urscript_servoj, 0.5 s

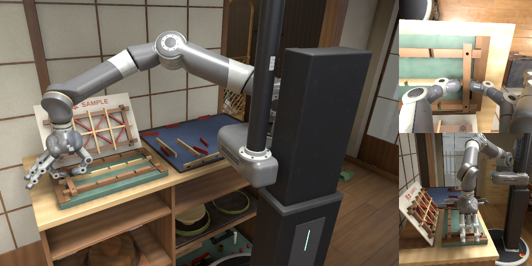R joints -47 67 43 64 -63 73 -32, 323 661 868, -1 4 -100, -18 98 4, 15, tips 0 -21 157, 30 123 158, 0 17 158, -30 124 157. Torso joints 777. Base. Camera -650 575 1432, 84 -36 -41, -38 -93 3
servoj([-0.8139, 1.1622, 0.7428, 1.1201, -1.1076, 1.2766, -0.5529])
rq_move(229)
set_thumb([0.000, -0.021, 0.157])
set_index([0.030, 0.123, 0.158])
set_middle([0.000, 0.017, 0.158])
set_ring([-0.030, 0.124, 0.157])
set_torso([0.777])
set_base([0.000, 0.000, 0.0000])

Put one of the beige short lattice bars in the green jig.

servoj([-0.6120, 0.9595, 0.7139, 1.5151, -1.0260, 1.0426, 0.1180])
rq_move(243)
set_thumb([0.000, -0.019, 0.158])
set_index([0.030, 0.125, 0.157])
set_middle([0.000, 0.016, 0.160])
set_ring([-0.030, 0.125, 0.156])
set_base([0.000, 0.000, 0.0001])
